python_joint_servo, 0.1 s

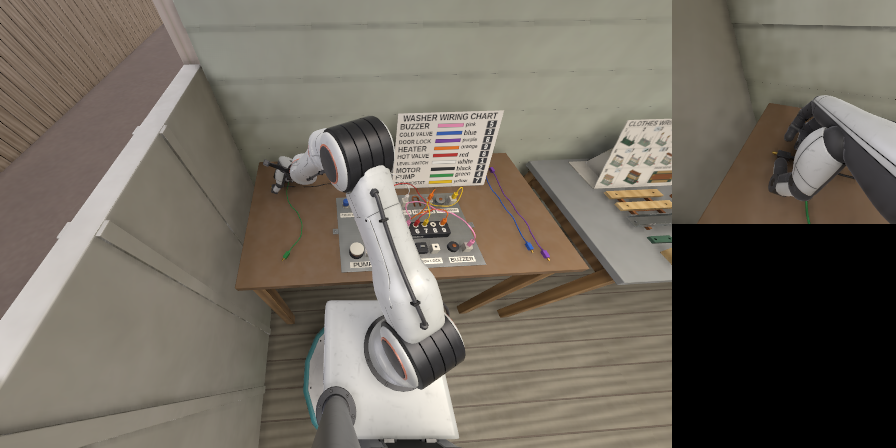R joints -27 44 94 123 12 -89, 704 428 29, -2 56 -83, 100 3 0, 21, tips 24 37 154, 24 96 156, 9 62 105, -14 57 94, -30 55 84. Torso joints 537. Base. Head 0 56. Camera 13 158 751, 55 0 -83, 0 -100 0
arm.servo_j([-0.469, 0.767, 1.646, 2.152, 0.216, -1.557])
arm.gripper.move(0.021)
arm.move_thumb(0.024, 0.037, 0.154)
arm.move_index(0.024, 0.096, 0.156)
arm.move_middle(0.009, 0.062, 0.105)
arm.move_ring(-0.014, 0.057, 0.094)
arm.move_little(-0.030, 0.055, 0.084)
torso.move(0.537)
base.move(0.000, 0.000, 0.000)
head.move(0.000, 0.984)

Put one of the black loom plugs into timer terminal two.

arm.servo_j([-0.470, 0.768, 1.645, 2.163, 0.216, -1.569])
arm.move_index(0.024, 0.097, 0.156)
arm.move_ring(-0.014, 0.057, 0.093)
arm.move_little(-0.030, 0.056, 0.084)
